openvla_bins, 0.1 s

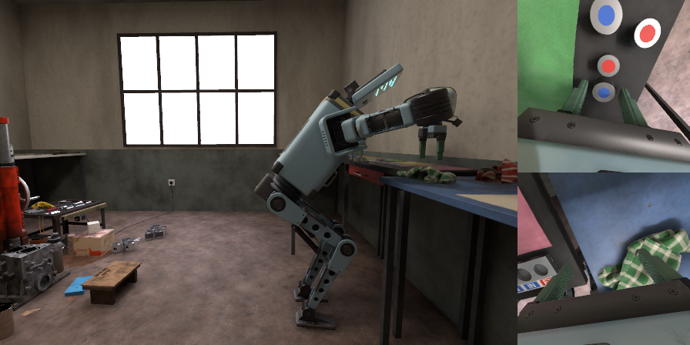R 695 -66 1042, 0 99 11, -9 11 -99, 110. L 703 -112 1848, 1 99 11, -100 1 4, 52. Base. Camera 921, 0 -99 -11

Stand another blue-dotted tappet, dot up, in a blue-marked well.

128 128 128 128 128 128 255 128 128 128 128 128 128 111 128 128 128
